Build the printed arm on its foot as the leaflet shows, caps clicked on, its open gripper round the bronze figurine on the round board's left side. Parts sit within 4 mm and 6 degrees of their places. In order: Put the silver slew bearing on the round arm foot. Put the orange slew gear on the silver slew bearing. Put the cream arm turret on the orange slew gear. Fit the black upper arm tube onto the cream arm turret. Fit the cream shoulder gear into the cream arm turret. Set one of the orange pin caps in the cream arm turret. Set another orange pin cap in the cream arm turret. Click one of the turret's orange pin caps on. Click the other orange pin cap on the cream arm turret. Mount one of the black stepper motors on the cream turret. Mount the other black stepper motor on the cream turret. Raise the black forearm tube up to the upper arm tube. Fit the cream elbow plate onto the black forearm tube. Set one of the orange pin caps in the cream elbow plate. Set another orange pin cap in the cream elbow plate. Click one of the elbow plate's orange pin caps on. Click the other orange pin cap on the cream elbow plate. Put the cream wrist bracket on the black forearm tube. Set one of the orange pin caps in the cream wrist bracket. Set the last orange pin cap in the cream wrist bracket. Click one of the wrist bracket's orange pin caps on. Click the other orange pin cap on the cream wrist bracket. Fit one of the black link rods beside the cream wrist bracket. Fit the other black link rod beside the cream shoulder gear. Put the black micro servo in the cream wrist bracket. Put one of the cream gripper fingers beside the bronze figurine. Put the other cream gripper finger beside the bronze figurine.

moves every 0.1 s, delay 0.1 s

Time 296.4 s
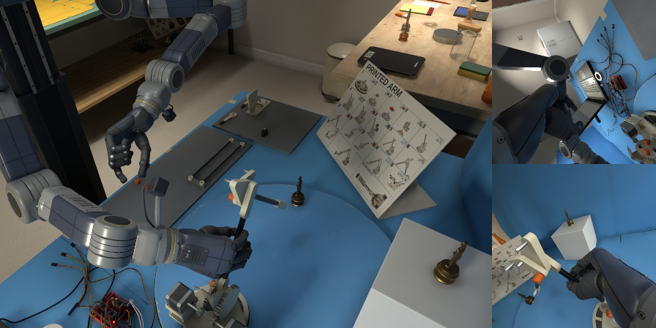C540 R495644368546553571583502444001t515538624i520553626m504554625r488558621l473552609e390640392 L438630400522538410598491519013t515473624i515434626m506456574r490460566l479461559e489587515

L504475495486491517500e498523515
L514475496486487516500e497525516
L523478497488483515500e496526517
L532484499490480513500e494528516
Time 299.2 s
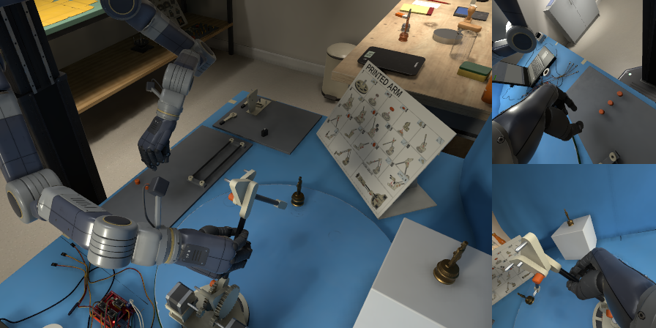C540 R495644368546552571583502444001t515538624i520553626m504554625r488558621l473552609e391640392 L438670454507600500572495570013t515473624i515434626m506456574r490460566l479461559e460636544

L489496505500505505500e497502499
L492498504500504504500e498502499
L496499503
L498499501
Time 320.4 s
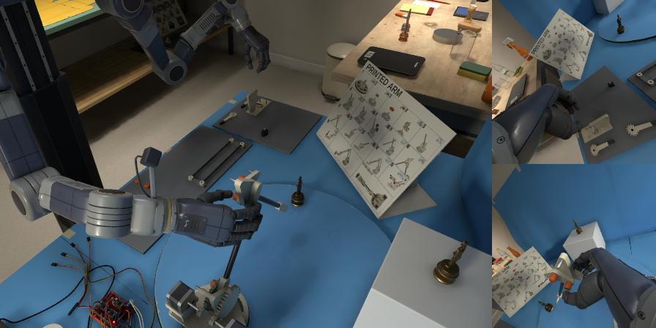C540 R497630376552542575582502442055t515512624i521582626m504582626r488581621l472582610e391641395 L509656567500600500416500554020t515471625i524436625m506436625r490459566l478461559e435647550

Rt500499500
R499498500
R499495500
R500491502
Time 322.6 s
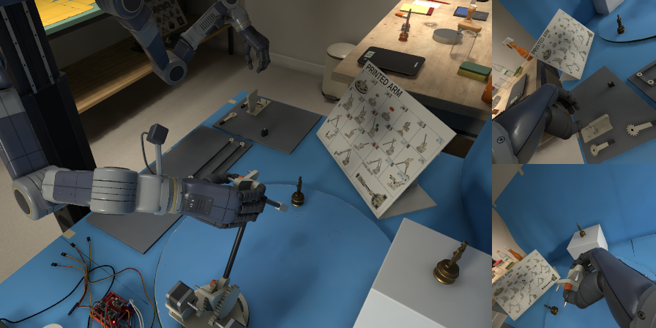C540 R499622379552542574581503441039t515520624i521573625m504574625r487575621l472574610e394639394 L509656567500600500416500554020t515471625i524436625m506436625r490459566l478461559e435647550

hold
Rt504539486i500478494m500486496
R498500500t503534489i500481495m501488496
Rt500503500i501497500m500497499r500497500l500499500
Rt500504500i500497500m500496499r500496500
Rt500506500i500496500l500499499
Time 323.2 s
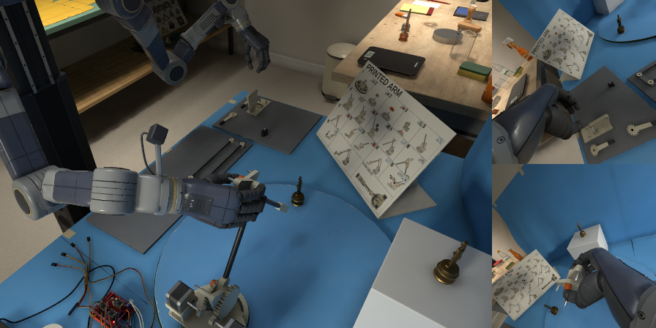C540 R499622380552542574581503441042t515516625i521573625m504573625r487573622l472573610e393639394 L509656567500600500416500554020t515471625i524436625m506436625r490459566l478461559e435647550

Rt500509500m500495500r501495500
Rt500511499i500496500
Rt500506499i500503500m500502500r501502499l500507500
Rt500498499i500511500m501510499r500510499l501511501
Rt500497498i499513499m501512498r500511499
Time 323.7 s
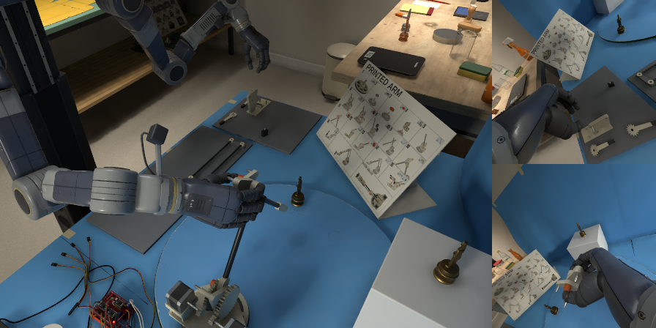C540 R499622379552542574581504441042t515517625i521574626m504574626r488574622l472576609e393639394 L509656567500600500416500554020t515471625i524436625m506436625r490459566l478461559e435647550

Rt500494499m501511498r500510499
Rt500495500i500503500m500504500r500504500l499503500
Rm499500500
R498499499t500498500m499498501
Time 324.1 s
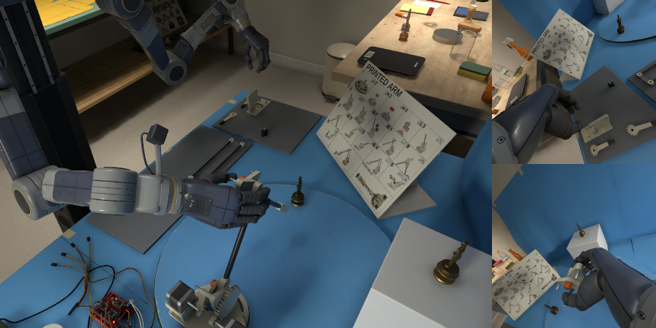C540 R499622379552542574581504441059t515512624i521585625m505586625r488585621l473585610e393639394 L509656567500600500416500554020t515471625i524436625m506436625r490459566l478461559e435647550

R495496494t500499500i500499500
R490492488
R485488480
R482486475501500500500
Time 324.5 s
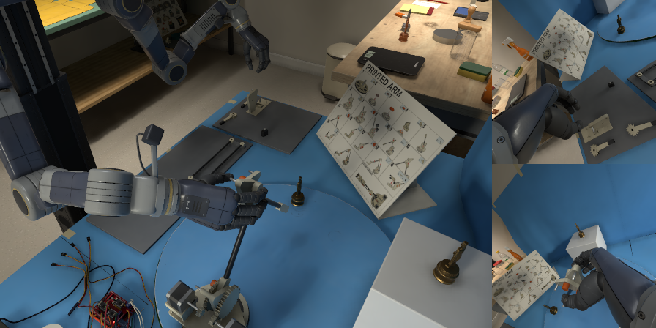C540 R496619374552542574581504441059t515510624i521584626m504584625r488585621l472586610e393638391 L509656567500600500416500554020t515471625i524436625m506436625r490459566l478461559e435647550

R484488478
R488491485
R493495492
hold
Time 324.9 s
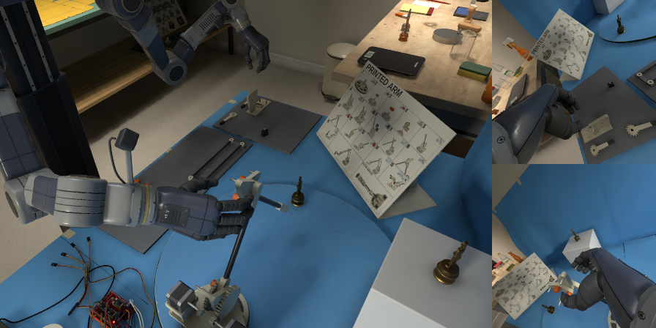C540 R491615367552541575581504441059t515510624i521584626m504584625r488585621l472586610e392636388 L508656567500600500416500554020t515471625i524436625m506436625r490459566l478461559e435647550

hold
hold
L498504500
L498511499
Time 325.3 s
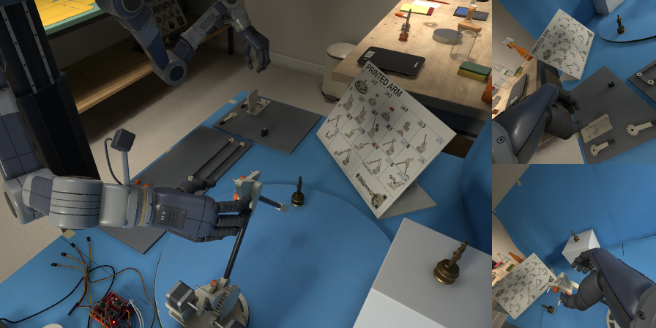C540 R491615367552541575581504441059t515510624i521584626m504584625r488585621l472586610e392636388 L508657567500600500416500554020t515471625i524436625m506436625r490459566l478461559e435647549

L498519499
L498524499500499500500
L498525499e489506493
L498524499
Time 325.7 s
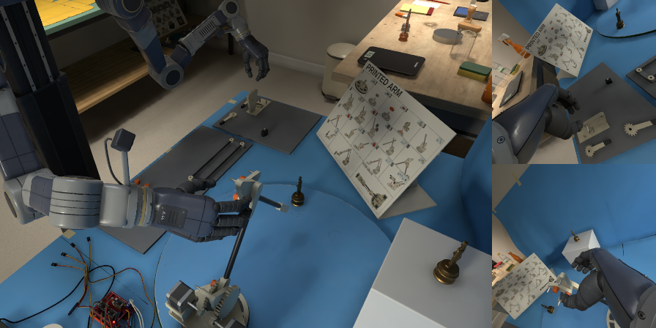C540 R491616367552541575581504441059t515510624i521584626m504584625r488585621l472586610e392636388 L508667566500600500415500553020t515471625i524436625m506436625r490459566l478461559e431649546

L498518499
L499510499
L499504500
hold
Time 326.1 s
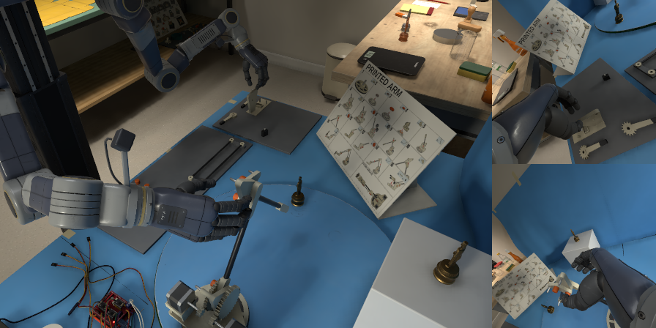C540 R491615367552541575581504441059t515510624i521584626m504584625r488585621l472586610e392636388 L508673566500600500415500553020t515471625i524436625m506436625r490459566l478461559e430651544

L499499500
hold
L499500500
L499505501
L499511502
L498515502
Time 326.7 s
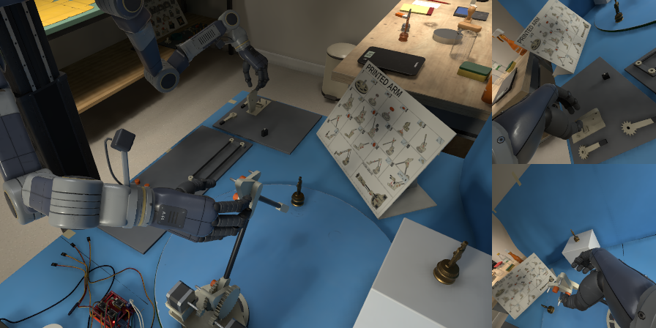C540 R491615367552541575581504441059t515510624i521584626m504584625r488585621l472586610e392636388 L508675567500600500415500553020t515471625i524436625m506436625r490459566l478461559e429651543

L498516502
L499513501
L499508500
L499503500
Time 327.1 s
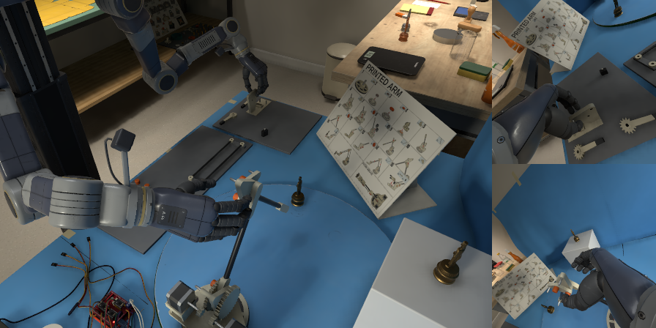C540 R491615367552541575581504441059t515510624i521584626m504584625r488585621l472586610e392636388 L508681567500600500415500553020t515471625i524436625m506436625r490459566l478461559e428651542

hold
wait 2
Lt500495500i500504500m500504500
Lt500494500i500505500m500505500
Li500505500m500505500
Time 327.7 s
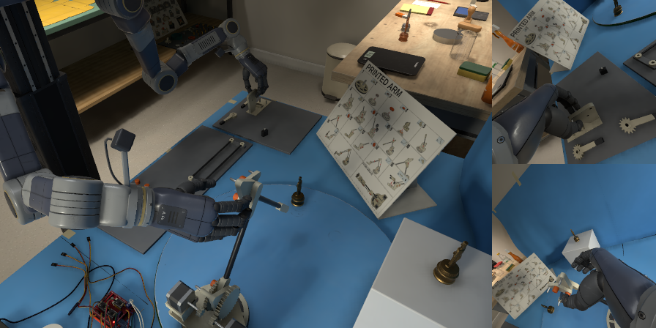C540 R491615367552541575581504441059t515510624i521584626m504584625r488585621l472586610e392636388 L508681567500600500415500553014t515467625i524438625m506439625r490459566l478461559e428652542

Lt500495500i500505500m500505500
L499500500t500495500i500505500m500505500
Lt500495500i500505500m500505500
Lt500500499i500506500m500500499
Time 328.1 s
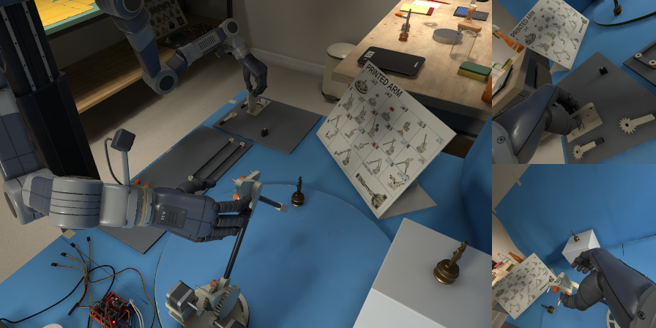C540 R491615367552541575581504441059t515510624i521584626m504584625r488585621l472586610e392636388 L508681567500600500415500553005t515464625i524444626m506444626r490459566l478461559e428652542

Lt501492497i499503499m500503498
Lt502481493i498507497m500508496r500500497l501500498
Lt504471488i497511494m499512494
L499499500t504471487i497513494m499513493r500500497l501499497
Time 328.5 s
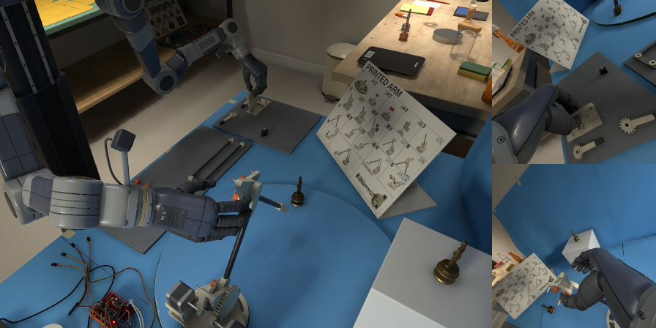C540 R491615367552541575581504441059t515510624i521584626m504584625r488585621l472586610e392636388 L508681567500600500415500553003t515462624i524444626m506444625r490459564l479461558e428652542

L499497500i497514494m499514493r500500497
L499494500r500500497l501500498
L499488500r500500497l500500498
L499482500r500500497l500500498
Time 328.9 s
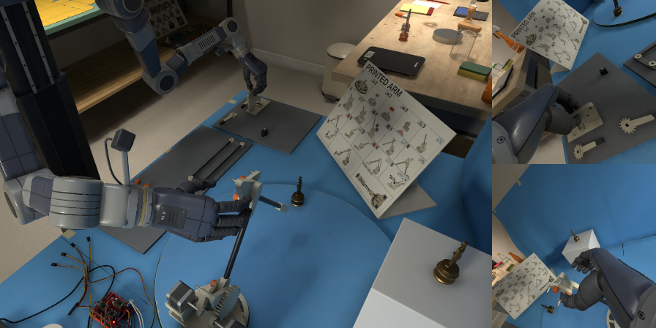C540 R491615367552541575581504441059t515510624i521584626m504584625r488585621l472586610e392636388 L508679567500600500415500553002t515461624i525445625m506444625r490460561l479460555e428651542

L499472500
L499464500r500499497l500499498
L499462500
L499465500
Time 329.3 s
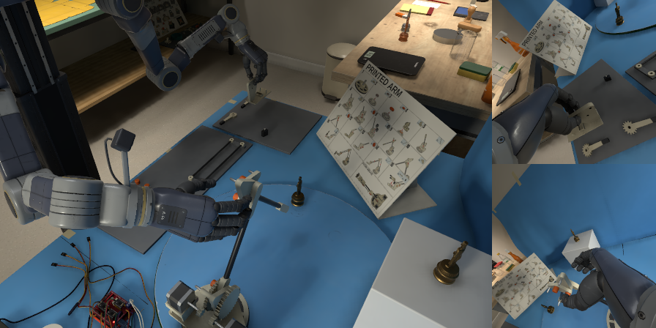C540 R491615367552541575581504441059t515510624i521584626m504584625r488585621l472586610e392636388 L508665567500600500415500553002t515461624i525445625m506444625r490459558l479459553e432649546

L499473500r500499499l500499498
L499482500
L499490500
Li496514494r499499499
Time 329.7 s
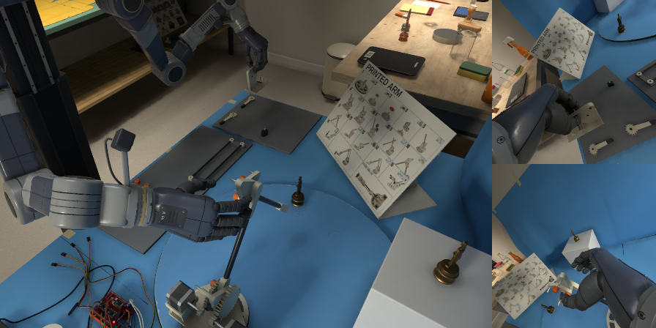C540 R491615367552541575581504441059t515510624i521584626m504584625r488585621l472586610e392636388 L508656567500600500415500553002t515461624i525445625m506444625r490458557l478458551e435647549

hold
hold
R497494501t500509500i500492500m500492500r500492500l500493500
R495488503t500512500i500488500m500488500r500488500l500489500
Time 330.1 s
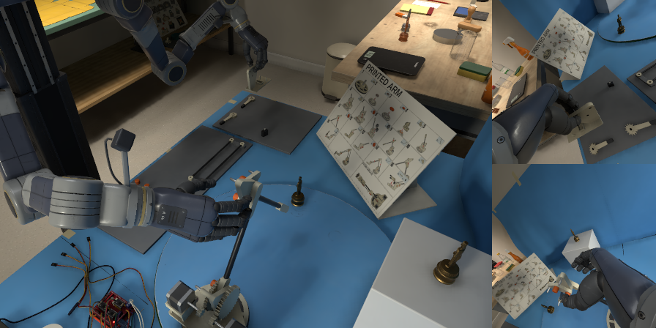C540 R491615367552541575581504441056t515511624i521582626m504582625r488583621l472584610e393636388 L508656567500600500415500553002t515461624i524444625m506444625r490457556l478458551e435647549

R490483506t500512500i500488500m500488500r500488500l500490499
R484482510t500510500i500494500r500490500l500491499
R478490515502502500500t500502500i500494500m500495500r500495500l500496500
R476500520504503499500t500502500m500496500r500496500l500496500
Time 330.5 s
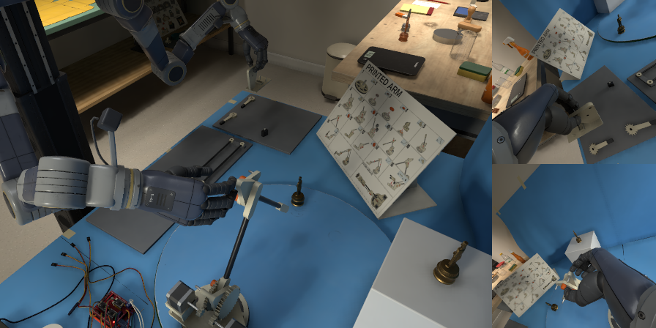C540 R485608372553541574580505440031t515524624i521571626m504570625r488570622l472572609e390638389 L508656567500600500415500553002t515461624i524444625m506444625r490457556l478458551e435647549

R477514523506505498500t500502500m500499500
R481527524508507498500t501516497i500492498m500496499
R487534524510508498500t500503499i500498499m500499499
R493535522512510497500t500499500i500501500m500499500
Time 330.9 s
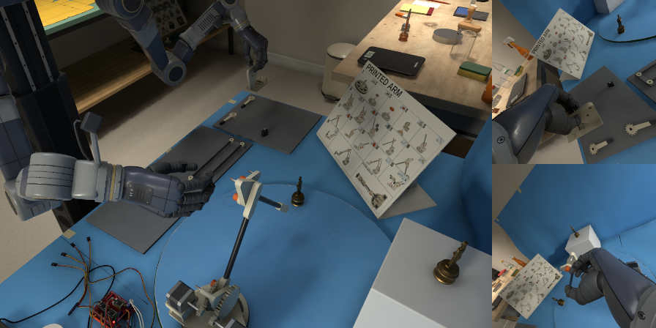C540 R477618382562530572573510433017t516533623i521563624m504566625r488568621l472570609e380650405 L508656567500600500415500553002t515461624i524444625m506444625r490457556l478458551e435647549

R500534519513511497500
R507533516513511497500t500496501
R514533512513511497500
R519534509513512497500
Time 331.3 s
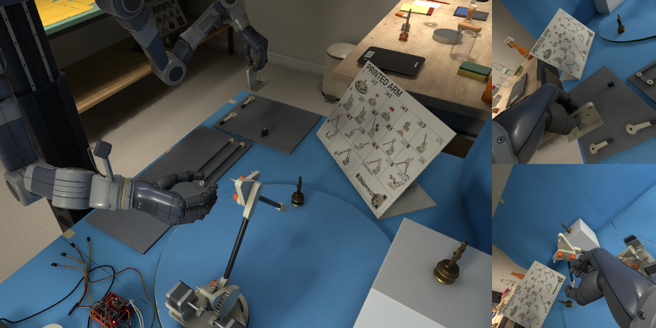C540 R481633389575513565562521424025t515527624i521567625m504567625r488568621l472570609e370655421 L508656567500600500415500553002t515461624i524444625m506444625r490457556l478458551e435647549

R524533505512512497500
R528532501511511497500 L499499500
R530528500509508498500
R529524500507506499500
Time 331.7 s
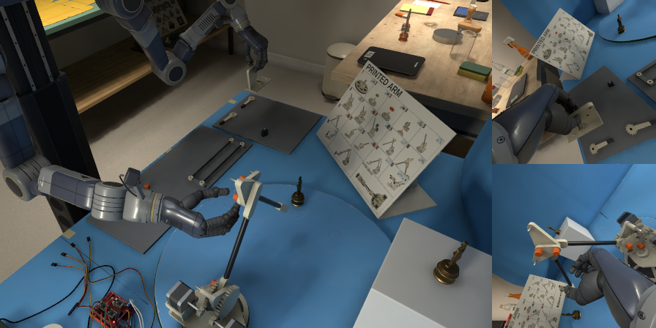C540 R494646390584500554551532420026t515526624i521567625m504567625r488568621l472570609e370655422 L508656567500600500415500553002t515461624i524444625m506444625r490457556l478458551e435647550

R525517501504504499500
R520510501
R514504502
R508501504
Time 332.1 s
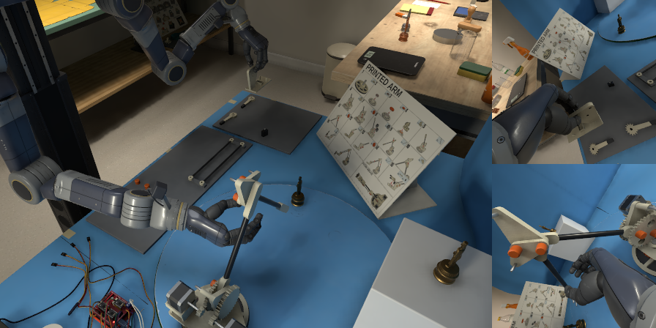C540 R503652391586497551548534419026t515526624i521567625m504567625r488568621l472570609e375654419 L508656567500600500415500553002t515461624i524444625m506444625r490457556l478458551e435647550

R503499502
hold
hold
Lt503473488
hold
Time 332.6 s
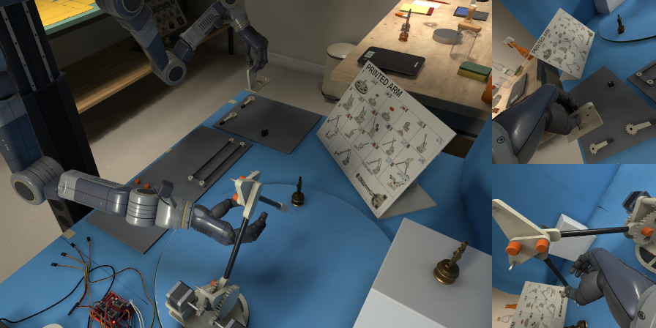C540 R504652391586498551548534419026t515526624i521567625m504567625r488568621l472570609e376654419 L508656567500600500415500553002t515461624i524444625m506444625r490457556l478458551e435647550

hold
R501499501
R503499503
R506500504501501500500
R509500505
R510499507
